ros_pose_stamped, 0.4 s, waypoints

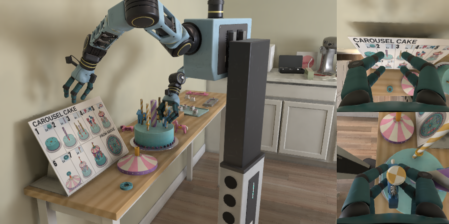R 302 11 999, -13 58 -81, 96 27 4, 17, tips 19 -16 131, 19 17 131, -19 15 130, -19 -15 130. L 385 458 1194, 48 13 -87, 26 -97 1, 34, tips 19 25 131, 19 -25 131, -19 -25 131, -19 25 131. Base. Camera -616 1147 1483, 59 -75 -29, -78 -62 0
right_pose: {position: {x: 0.3018, y: 0.0107, z: 0.9991}, orientation: {x: -0.568, y: -0.762, z: -0.203, w: 0.235}}
right_gripper: {position: 0.0172}
right_thumb: {thumb_x: 0.0186, thumb_y: -0.0164, thumb_z: 0.1307}
right_index: {index_x: 0.0186, index_y: 0.0170, index_z: 0.1312}
right_middle: {middle_x: -0.0186, middle_y: 0.0148, middle_z: 0.1301}
right_ring: {ring_x: -0.0186, ring_y: -0.0152, ring_z: 0.1301}
left_pose: {position: {x: 0.3853, y: 0.4581, z: 1.1943}, orientation: {x: -0.958, y: -0.128, z: -0.255, w: 0.031}}
left_gripper: {position: 0.0344}
left_thumb: {thumb_x: 0.0186, thumb_y: 0.0252, thumb_z: 0.1310}
left_index: {index_x: 0.0186, index_y: -0.0253, index_z: 0.1307}
left_middle: {middle_x: -0.0186, middle_y: -0.0251, middle_z: 0.1311}
left_ring: {ring_x: -0.0186, ring_y: 0.0252, ring_z: 0.1310}
base: {forward: 0.0000, left: 0.0000, turn_left: 0.000}

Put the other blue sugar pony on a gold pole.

right_pose: {position: {x: 0.3024, y: 0.0104, z: 0.9944}, orientation: {x: -0.569, y: -0.762, z: -0.203, w: 0.234}}
right_gripper: {position: 0.0198}
right_thumb: {thumb_x: 0.0186, thumb_y: -0.0186, thumb_z: 0.1309}
right_index: {index_x: 0.0186, index_y: 0.0195, index_z: 0.1312}
right_middle: {middle_x: -0.0186, middle_y: 0.0171, middle_z: 0.1301}
right_ring: {ring_x: -0.0186, ring_y: -0.0175, ring_z: 0.1301}
left_pose: {position: {x: 0.3852, y: 0.4580, z: 1.1943}, orientation: {x: -0.958, y: -0.128, z: -0.255, w: 0.031}}
left_index: {index_x: 0.0186, index_y: -0.0254, index_z: 0.1306}
left_ring: {ring_x: -0.0186, ring_y: 0.0255, ring_z: 0.1312}
base: {forward: 0.0000, left: -0.0001, turn_left: 0.000}
